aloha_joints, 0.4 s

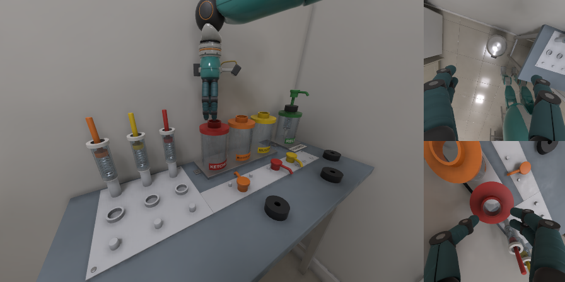R joints 96 81 -88 93 103 -79 -104, 485 -367 198, -2 2 -100, -70 72 2, 54, tips 0 -36 145, 12 35 146, -12 35 146. L joints 116 75 -86 88 -68 98 -51, 489 290 370, 0 0 -100, 0 -100 0, 126, tips 0 75 145, 12 -74 147, -12 -74 147. Torso joints 472. Base. Head -45 24. Camera 173 -65 294, 65 -64 -41, -70 -71 0
[2.033, 1.301, -1.495, 1.538, -1.186, 1.704, -0.896, 1.00, 0.000, 0.075, 0.145, 0.012, -0.074, 0.147, -0.012, -0.074, 0.147, 1.669, 1.414, -1.541, 1.623, 1.806, -1.378, -1.810, 0.43, 0.000, -0.036, 0.145, 0.012, 0.035, 0.146, -0.012, 0.035, 0.146, 0.472, 0.000, 0.000, 0.000, -0.779, 0.418]

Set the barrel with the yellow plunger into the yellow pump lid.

[2.039, 1.305, -1.493, 1.540, -1.186, 1.708, -0.894, 1.00, 0.000, 0.075, 0.145, 0.012, -0.074, 0.147, -0.012, -0.074, 0.147, 1.820, 1.265, -1.554, 1.588, 1.849, -1.457, -1.541, 0.39, 0.000, -0.031, 0.145, 0.012, 0.033, 0.147, -0.012, 0.032, 0.146, 0.471, 0.000, 0.000, 0.000, -0.777, 0.419]
